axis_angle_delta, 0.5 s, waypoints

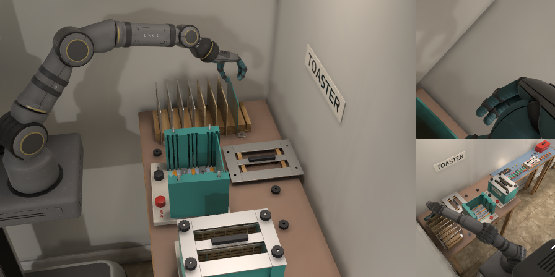R 658 202 177, 21 0 -98, 98 1 21, 25, tips 13 20 105, 18 58 106, 3 58 105. Base. Camera 367 -1020 1009, 13 75 -65, 99 -17 0

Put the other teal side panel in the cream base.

position: 0.0 0.0 -3.2; rotation: 0.63 0.49 -0.60 0.8; gripper: 1.4; thumb: 0.0 0.9 -0.2; index: -0.1 -0.8 -0.1; middle: 0.0 -0.4 -0.1
base: 0.0 0.0 0.0
